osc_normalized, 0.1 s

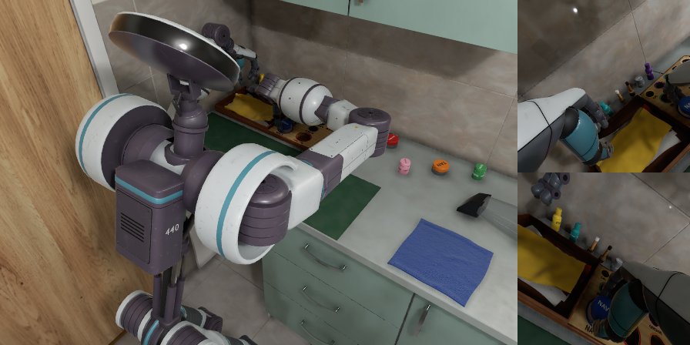R 767 196 52, 0 0 -100, 100 -7 0, 46, tips 22 23 153, 30 90 155, 6 89 154. L 817 419 166, 0 1 -100, -97 25 0, 31, tips 21 -32 153, 30 -84 155, 6 -84 154. Base. Camera -392 -560 1004, 59 46 -66, 58 -81 -5

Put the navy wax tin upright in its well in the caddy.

[0.000, 0.000, -0.007, 0.000, 0.000, 0.000, 0.47, 0.000, 0.000, 0.000, 0.000, 0.000, 0.000, 0.000, 0.000, 0.000, 0.000, 0.000, 0.000, 0.000, 0.000, 0.000, 0.48, 0.000, 0.000, 0.000, 0.000, 0.000, 0.000, 0.000, 0.000, 0.000, 0.000, 0.000, 0.000]
